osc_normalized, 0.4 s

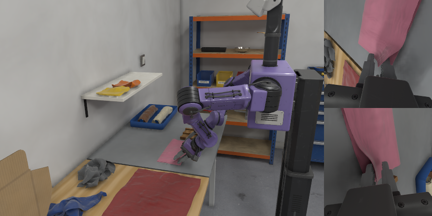R 440 -127 31, 72 7 -69, 69 -8 72, 18. L 453 99 29, 72 -9 -69, -69 -7 -72, 17. Base. Camera 148 1323 732, 28 -90 -32, -96 -29 -3

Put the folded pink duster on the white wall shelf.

[-0.197, 0.001, 0.049, 0.001, 0.015, 0.001, 0.62, -0.209, 0.001, 0.044, 0.000, 0.014, -0.001, 0.63, 0.000, 0.000, 0.000]
